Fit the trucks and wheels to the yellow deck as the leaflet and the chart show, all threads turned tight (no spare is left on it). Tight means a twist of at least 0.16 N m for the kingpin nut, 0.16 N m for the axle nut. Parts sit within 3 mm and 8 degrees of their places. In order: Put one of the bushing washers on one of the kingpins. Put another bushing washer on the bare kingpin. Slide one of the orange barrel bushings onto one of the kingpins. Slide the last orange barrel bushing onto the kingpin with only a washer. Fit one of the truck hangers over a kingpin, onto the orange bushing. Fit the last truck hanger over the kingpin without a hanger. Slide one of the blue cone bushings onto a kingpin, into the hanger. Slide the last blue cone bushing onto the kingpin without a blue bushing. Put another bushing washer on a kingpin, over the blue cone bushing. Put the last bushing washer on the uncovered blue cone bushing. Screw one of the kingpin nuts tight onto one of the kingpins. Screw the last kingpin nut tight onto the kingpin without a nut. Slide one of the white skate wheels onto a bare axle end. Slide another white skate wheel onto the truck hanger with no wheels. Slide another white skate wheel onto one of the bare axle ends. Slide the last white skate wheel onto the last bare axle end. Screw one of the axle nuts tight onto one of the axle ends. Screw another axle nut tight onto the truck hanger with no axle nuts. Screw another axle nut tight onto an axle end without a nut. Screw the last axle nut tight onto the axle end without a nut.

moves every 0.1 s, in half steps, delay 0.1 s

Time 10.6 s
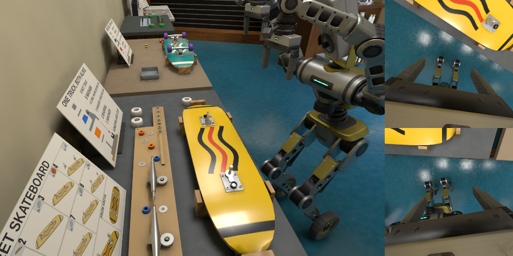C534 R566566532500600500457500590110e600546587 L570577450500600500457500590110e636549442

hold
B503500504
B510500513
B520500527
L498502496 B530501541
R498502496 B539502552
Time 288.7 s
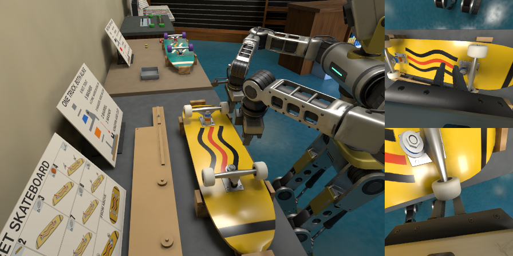C534 R539633484494596526484473595019e571569535 L539611399501595530496530405019e588562331

R498482506e504492505
R499458497506500499500
R498460492533500506500
R500478493562500512500e460460392
R497492498583500516500e460448343
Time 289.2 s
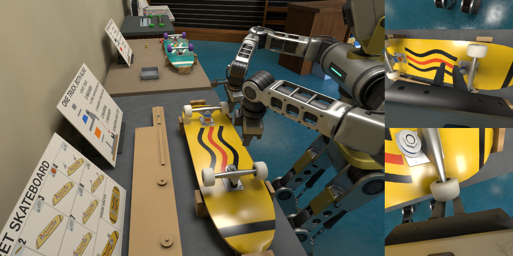C534 R538633485495596529482471594018e570567531 L538611398501595530496530405019e589563331

R496494502587500519500e472474337
R496494499559500514500
hold
R497500501
hold
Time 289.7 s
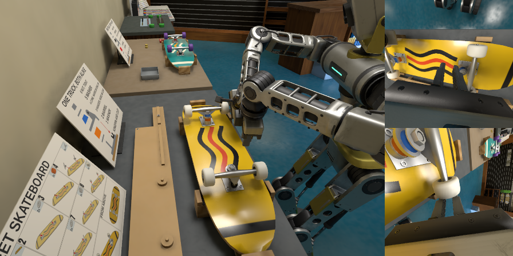C534 R538630485485560579490420559017e564562502 L538611398501595530496530405019e588562331

R497500501500498500484
hold
hold
hold
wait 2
R498506499470500494500e508470535
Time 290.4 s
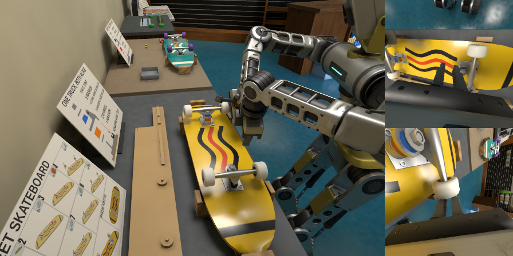C534 R538630485485560579490420559013e564562502 L538611399501595530496530405019e589562331

R498506496440500488500
R499508494427500486500
R499506494430500488500
R499506494454500493500
hold
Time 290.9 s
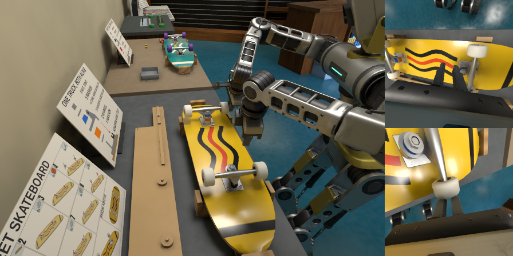C534 R538631485492591541484458589013e568557523 L538611399501595530496530405019e589562331

hold
R498500499500500500500
hold
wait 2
R500500500500500500500
hold
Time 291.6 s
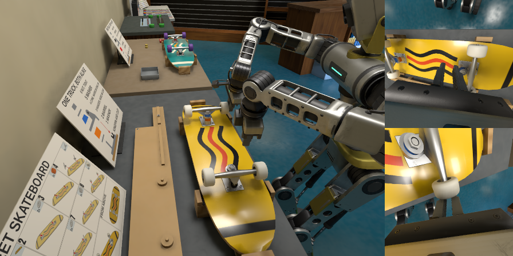C534 R538631485492592540484460590013e569558526 L538611398501595530496530405019e589562331

hold
hold
R500500500500500500510
R500500500500500500506
hold
hold
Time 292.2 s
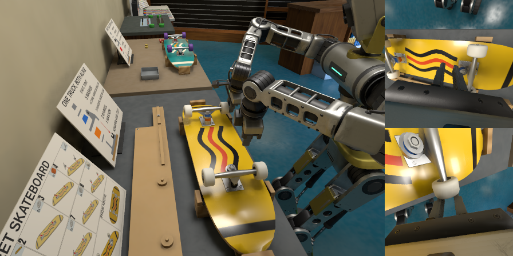C534 R538631485492591540484459590023e569558526 L538611398501595530496530405019e589562331

hold
R501496498498500499500
R505490493496498499500
R510480490496498499500
R516468487
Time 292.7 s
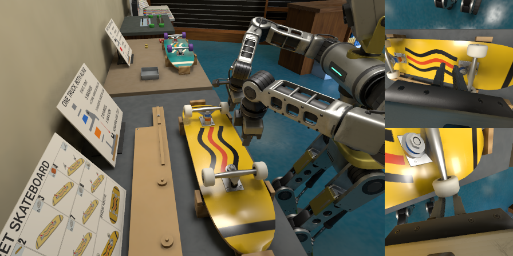C534 R539629484492592538483461591019e569557526 L538611398501595530496530405019e589562331

R518454488
R517440490
R511450495
R504476498
hold
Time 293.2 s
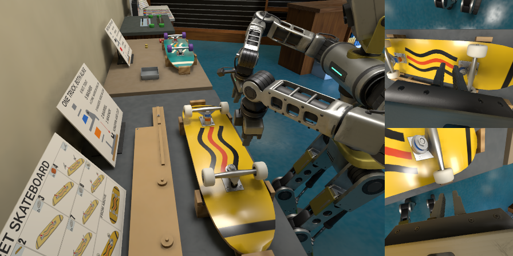C534 R543617481492592537483462591019e571551527 L538611398501595530496530405019e589562331

hold
hold
B500500505
B500500517
B500500533
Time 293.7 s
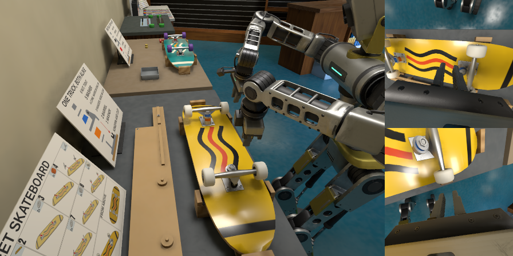C534 R542617480492592537482462591019e571551526 L539611398501595530497530405019e589562331

B500500548
R499500497 L502500497 B500500560
B500500568
R501500498 B500500571
B500500569
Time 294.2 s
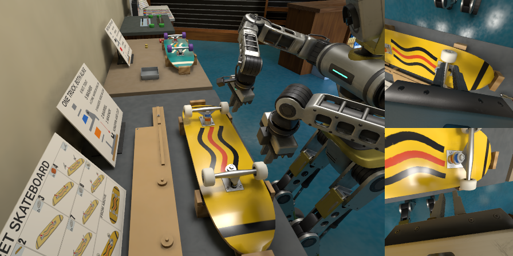C534 R537617458485592535464462585019e557551511 L551611376495595530516530406019e611562322

L500500500 B500500563
B500500553
B500500539
L499500502 B500500523
R499500502
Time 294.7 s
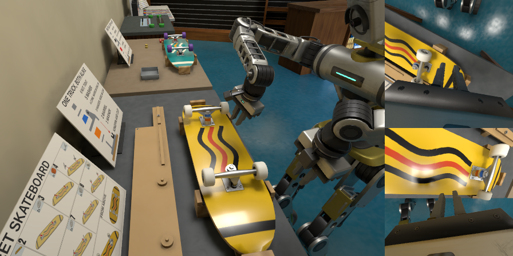C534 R537617436478592532448461576019e545551490 L566611358489595528534530411019e638562317

R501500503 L496500502
hold
hold
hold
R493488507501492498505 L509500480493512500500
